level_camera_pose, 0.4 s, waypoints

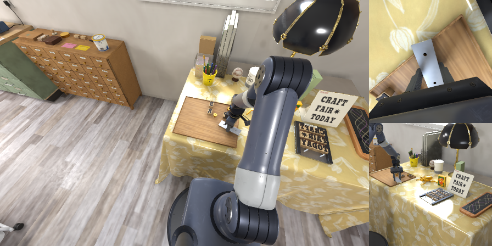R 279 725 455, 5 100 -3, -60 1 -80, 43. Base. Camera 751, 0 83 56, 100 0 0
R570681364505600497440501420043 B500500500

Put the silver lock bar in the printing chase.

R573670363505600497440501420032
